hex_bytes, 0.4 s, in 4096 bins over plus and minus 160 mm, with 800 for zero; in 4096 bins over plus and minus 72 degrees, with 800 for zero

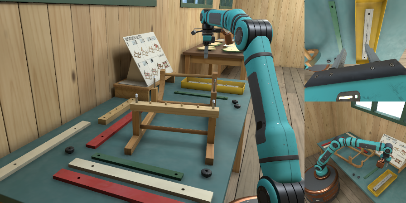R 325 258 1599, 0 100 0, 19 0 98, 56. Camera 482, 0 33 95, 100 0 0

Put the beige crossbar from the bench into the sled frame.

BCA4117067FD7FA6687C8
